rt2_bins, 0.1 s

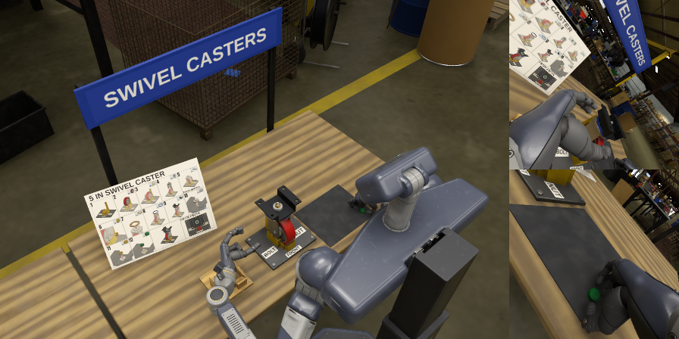R 345 -343 -1, 1 0 -100, 91 42 1, 20, tips 17 23 107, 17 71 107, 6 43 74, -10 40 66, -21 39 59. L 400 200 234, 2 -100 0, -100 -2 10, 70, tips 15 -4 125, 24 -89 126, 7 -89 125, -10 -40 66, -21 -39 59. Base. Camera -310 731 1472, 55 -43 -72, -63 -78 -1

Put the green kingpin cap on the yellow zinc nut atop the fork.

0 128 128 128 128 128 128 205 128 130 128 128 126 128 128 128 128 128 128 128 128 128 128 128 128 128 128 128 128 69 128 128 128 128 128 128 128 128 128 128 128 128 128 128 128 128 128 128
